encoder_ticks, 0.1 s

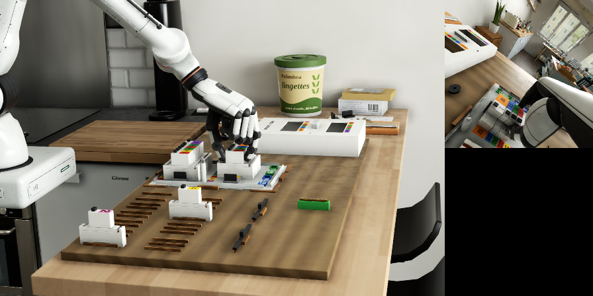R joints -10 13 119 -33 13 34, 640 99 81, 2 2 -100, 100 -1 2, 23, tips 20 35 176, 21 95 177, 9 64 89, -14 61 79, -31 59 72. Torso joints 583. Base. Camera 1034 -1576 544, -24 94 -25, 97 24 -4
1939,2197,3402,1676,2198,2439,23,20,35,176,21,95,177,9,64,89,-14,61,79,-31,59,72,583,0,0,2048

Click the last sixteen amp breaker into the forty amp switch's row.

1941,2212,3411,1630,2181,2491,8,23,58,171,25,73,171,9,64,89,-15,61,79,-30,59,73,581,0,0,2048
